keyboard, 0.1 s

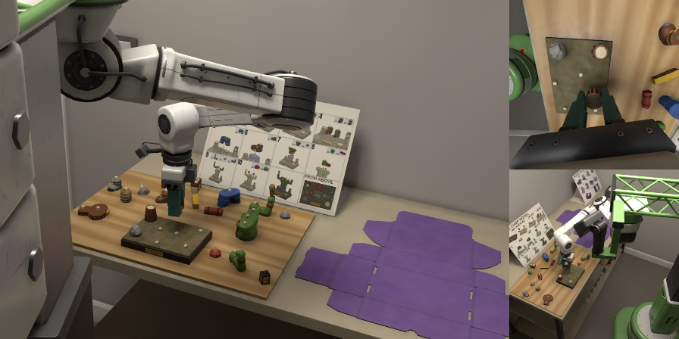R -141 721 1268, 0 100 0, 12 0 99, 29. Base. Camera 1651, 3 43 90, 100 -7 0

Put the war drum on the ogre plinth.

> d6 s15 q1 x4
